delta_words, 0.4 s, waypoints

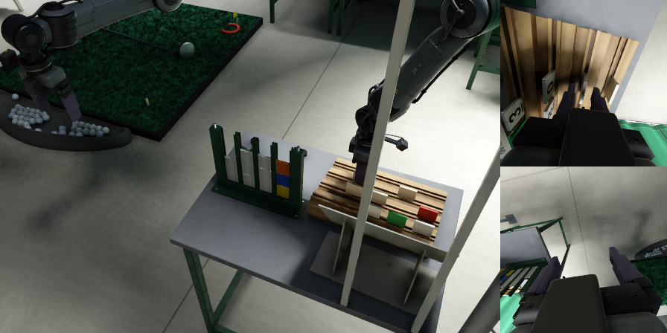R -512 665 859, 0 100 0, -90 0 43, 94. L 273 949 870, 0 100 -1, 47 1 88, 32. Base. Camera 1022, -4 72 69, 100 6 0

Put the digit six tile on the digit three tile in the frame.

R near 1 L down 7 tipaway 0 close 32 B500500500
